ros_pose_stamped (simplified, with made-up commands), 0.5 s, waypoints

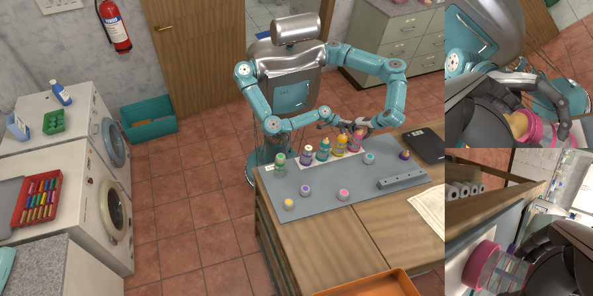R 438 235 933, 87 15 -47, -18 98 -1, 45, tips 15 16 124, 21 77 126, 4 76 126. L 443 235 989, 0 0 -100, 89 46 0, 45, tips 17 -17 124, 21 -76 125, 4 -77 125. Base. Camera 1209 -559 2063, -64 9 -76, 24 97 -9
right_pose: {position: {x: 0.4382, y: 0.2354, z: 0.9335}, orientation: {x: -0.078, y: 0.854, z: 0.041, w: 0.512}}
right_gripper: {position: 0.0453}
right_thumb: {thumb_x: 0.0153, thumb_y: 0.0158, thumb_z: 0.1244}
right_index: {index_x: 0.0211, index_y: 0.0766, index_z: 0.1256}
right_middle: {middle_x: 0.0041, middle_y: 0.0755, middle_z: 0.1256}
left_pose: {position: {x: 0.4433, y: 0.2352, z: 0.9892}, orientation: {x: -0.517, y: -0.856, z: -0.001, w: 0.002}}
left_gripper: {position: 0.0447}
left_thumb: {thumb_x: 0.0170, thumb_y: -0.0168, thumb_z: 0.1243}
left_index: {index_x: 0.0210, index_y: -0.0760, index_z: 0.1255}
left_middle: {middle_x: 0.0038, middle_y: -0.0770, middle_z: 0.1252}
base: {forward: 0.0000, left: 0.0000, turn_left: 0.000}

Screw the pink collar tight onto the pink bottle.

right_pose: {position: {x: 0.4384, y: 0.2356, z: 0.9334}, orientation: {x: -0.079, y: 0.854, z: 0.040, w: 0.513}}
right_gripper: {position: 0.0307}
right_thumb: {thumb_x: 0.0177, thumb_y: 0.0381, thumb_z: 0.1203}
right_index: {index_x: 0.0207, index_y: 0.0629, index_z: 0.1233}
right_middle: {middle_x: 0.0045, middle_y: 0.0687, middle_z: 0.1239}
left_pose: {position: {x: 0.4424, y: 0.2342, z: 0.9892}, orientation: {x: -0.026, y: -1.000, z: -0.001, w: 0.001}}
left_gripper: {position: 0.0549}
left_thumb: {thumb_x: 0.0160, thumb_y: -0.0114, thumb_z: 0.1243}
left_index: {index_x: 0.0211, index_y: -0.0822, index_z: 0.1255}
left_middle: {middle_x: 0.0038, middle_y: -0.0815, middle_z: 0.1252}
base: {forward: 0.0000, left: 0.0002, turn_left: 0.000}
